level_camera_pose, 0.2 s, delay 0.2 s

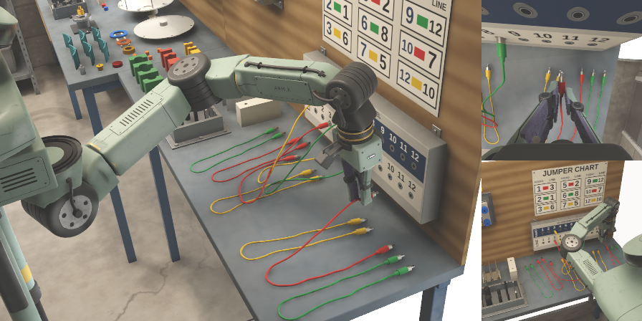R 176 713 901, 12 99 7, 44 1 -90, 11. Base. Camera 829, -5 56 83, 100 9 0
R544678475512599507544501410011 B500500500

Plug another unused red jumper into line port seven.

R539671498507599516541512409000
